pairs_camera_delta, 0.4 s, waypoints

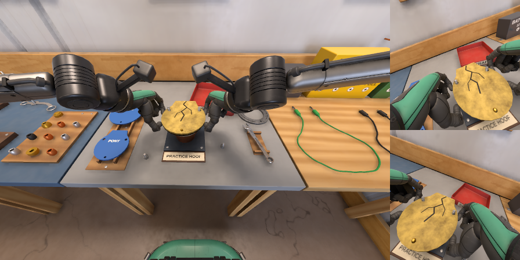R 29 -27 404, -36 63 69, 1 -73 68, 22, tips 16 21 107, 17 72 108, 6 43 74, -10 40 66, -21 39 59. L -99 -28 402, 35 64 69, -1 74 -68, 21, tips 15 -22 107, 17 -72 108, 6 -44 74, -10 -40 66, -22 -39 60. Base. Head 0 34. Camera 371, 0 -68 -73

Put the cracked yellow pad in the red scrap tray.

R: position x=-1 y=-5 z=-4 rotation rx=-0.1 ry=+0.1 rz=+0.0 grip=-2 thumb thumb_x=+1 thumb_y=+2 thumb_z=-1 index index_x=+0 index_y=-1 index_z=+0 middle middle_x=+0 middle_y=+0 middle_z=+0 ring ring_x=+0 ring_y=+0 ring_z=+0 little little_x=+0 little_y=+0 little_z=+0 | L: position x=+2 y=-5 z=-5 rotation rx=+0.3 ry=+0.2 rz=+0.4 grip=-1 thumb thumb_x=+2 thumb_y=-1 thumb_z=-1 index index_x=+0 index_y=+0 index_z=+0 middle middle_x=+0 middle_y=+0 middle_z=+0 ring ring_x=+0 ring_y=+0 ring_z=-1 little little_x=+0 little_y=+0 little_z=+0 | base forward=+0 left=+0 turn_left=+0.0
